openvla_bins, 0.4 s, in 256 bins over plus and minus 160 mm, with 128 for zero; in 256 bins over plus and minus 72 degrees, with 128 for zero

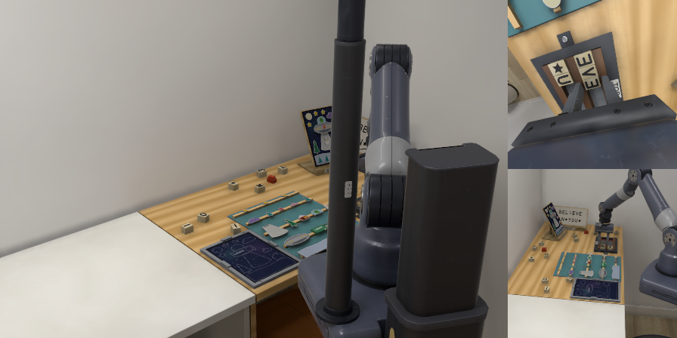R 367 84 1854, -1 93 37, -63 -30 72, 37. Base. Camera 844, -1 -92 -39

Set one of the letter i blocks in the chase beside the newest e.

129 99 117 128 128 128 86 128 128 128
